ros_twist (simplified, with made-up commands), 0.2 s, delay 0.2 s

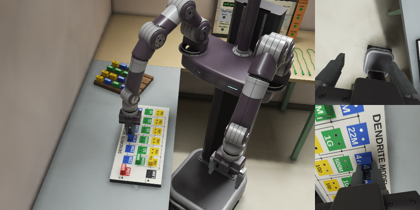R 412 -268 70, 0 0 -100, 51 -86 0, 18. L 502 242 253, 0 0 -100, 0 -100 0, 94. Base. Camera 1270 464 1270, -61 -42 -67, -60 80 4

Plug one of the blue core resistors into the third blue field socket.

right_twist: {linear: {x: -0.009, y: -0.005, z: -0.018}, angular: {x: 0.00, y: 0.00, z: 0.00}}
right_gripper: {position: 0.000}
left_twist: {linear: {x: 0.000, y: 0.000, z: 0.000}, angular: {x: 0.00, y: 0.00, z: 0.00}}
left_gripper: {position: 0.094}
cmd_vel: {linear: {x: 0.000, y: 0.000}, angular: {z: 0.00}}
